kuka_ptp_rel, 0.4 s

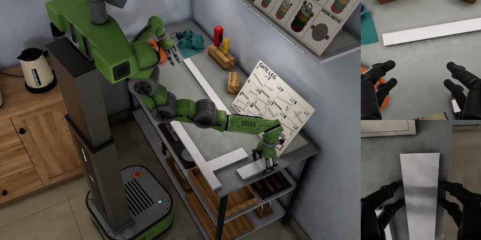R joints 40 25 41 15 30 -98 91, 494 -540 22, 0 0 -100, -18 -98 0, 69, tips 18 -44 147, 18 40 146, -18 42 147, -18 -40 146. L joints 14 -28 91 41 47 -106 86, 549 251 161, 34 -15 -93, -42 -91 0, 90, tips 18 53 147, 18 -53 146, -18 -53 146, -18 52 147. Torso joints 737. Base. Camera -458 -1146 1463, 41 55 -73, 79 -61 -1

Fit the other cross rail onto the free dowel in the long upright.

R: PTP_REL {A1 0.02, A2 0.67, A3 -1.44, A4 -0.14, A5 -0.51, A6 1.18, A7 -0.53}
R: GRIP(77.9)
R: SET_thumb({thumb_x 0.0, thumb_y -8.3, thumb_z 0.1})
R: SET_index({index_x 0.0, index_y 13.1, index_z 0.8})
R: SET_middle({middle_x 0.0, middle_y 13.4, middle_z 0.8})
R: SET_ring({ring_x 0.0, ring_y -12.7, ring_z 0.9})
L: PTP_REL {A1 -0.04, A2 0.10, A3 -0.05, A4 -0.06, A5 -0.03, A6 0.01, A7 0.03}
L: GRIP(89.9)
